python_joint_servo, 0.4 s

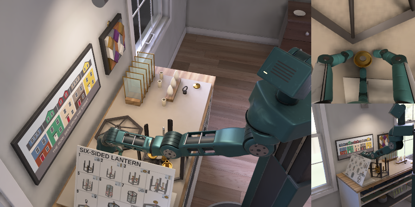R joints 36 57 32 -19 -53 -149, 572 -394 850, 0 0 -100, -49 87 0, 56, tips 0 -36 152, 32 18 153, -32 18 152. Torso joints 646. Base. Camera 596 509 2116, -20 -67 -71, -95 31 -3
arm.servo_j([0.629, 0.992, 0.551, -0.339, -0.919, -2.594])
arm.gripper.move(0.056)
arm.move_thumb(0.000, -0.036, 0.152)
arm.move_index(0.032, 0.018, 0.153)
arm.move_middle(-0.032, 0.018, 0.152)
torso.move(0.646)
base.move(0.000, 0.000, 0.000)

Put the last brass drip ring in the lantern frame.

arm.servo_j([0.630, 1.001, 0.519, -0.343, -0.898, -2.589])
